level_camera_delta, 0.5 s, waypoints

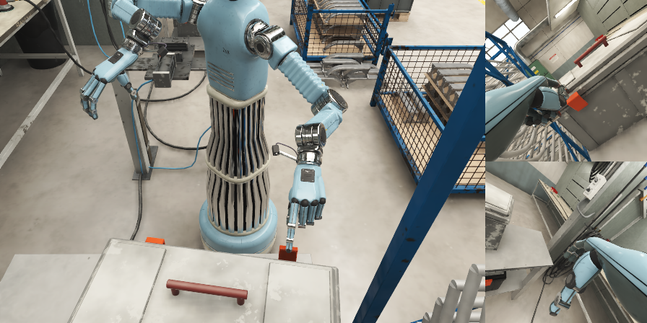R -376 601 900, 0 100 0, -70 0 -71, 108, tips 16 23 126, 25 155 127, 7 155 127, -11 156 122, -28 156 103. L 137 744 563, -3 97 -25, 15 26 96, 0, tips 35 -118 86, 32 -166 128, 6 -63 69, -9 -58 64, -21 -58 56. Camera 1012, 0 68 74, 100 0 0

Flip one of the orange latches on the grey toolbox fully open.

R500500500 L505532527500500500500t500500500i500500500m500500500r500500500l501500500
